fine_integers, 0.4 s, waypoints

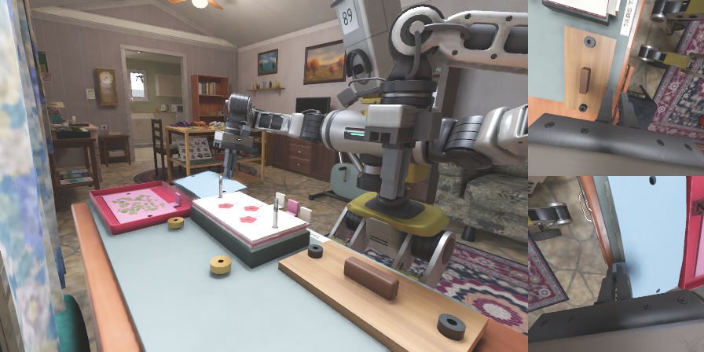R 340 -302 63, 19 0 -98, 98 1 19, 4. L 355 212 144, 0 0 -100, -100 -1 0, 12. Base. Camera 745 400 255, -59 -77 -24, -79 61 2
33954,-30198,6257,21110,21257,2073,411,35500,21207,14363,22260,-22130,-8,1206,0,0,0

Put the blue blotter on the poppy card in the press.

34231,-28606,13755,20874,21017,2521,11,35509,21227,14340,22249,-22116,-35,1206,0,-4,1
